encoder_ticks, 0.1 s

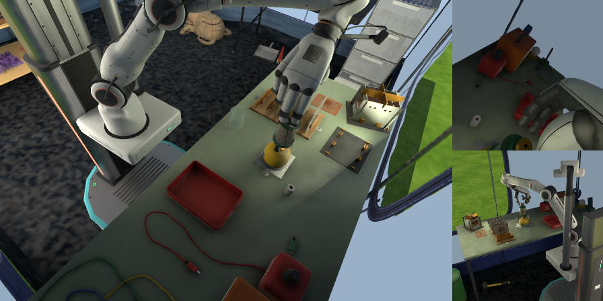R joints -28 32 55 -90 143 57, 632 160 238, 1 -1 -100, -5 -100 1, 50, tips 22 31 176, 34 102 178, 9 102 178, -14 57 94, -30 55 84. Torso joints 368. Base. Camera 697 -363 684, -27 54 -80, 84 54 7
1729,2413,2672,1019,3675,2701,50,22,31,176,34,102,178,9,102,178,-14,57,94,-30,55,84,368,0,0,2048

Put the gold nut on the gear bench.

1727,2410,2675,1021,3677,2701,50,22,31,176,34,102,178,9,101,177,-14,57,94,-30,55,84,368,0,0,2048
